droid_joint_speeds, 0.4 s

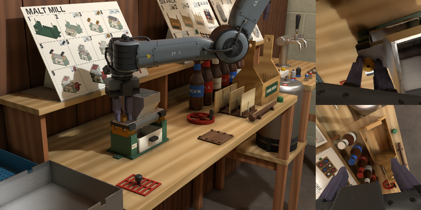R joints -36 117 18 117 -60 10 -124, 396 -419 1174, 2 2 -100, -98 22 -2, 94. L joints 16 11 41 72 -80 -93 -170, 428 470 929, 1 0 -100, -47 -88 0, 26. Torso joints 709. Base. Camera -347 1329 1332, 57 -76 -30, -80 -60 0

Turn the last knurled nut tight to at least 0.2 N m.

[0.00, 0.00, 0.00, 0.00, 0.00, 0.00, 0.00, 0.00, 0.00, 0.00, 0.00, 0.00, -0.01, 0.00, -0.01, 0.57, 0.000, 0.000, 0.000, 0.000]
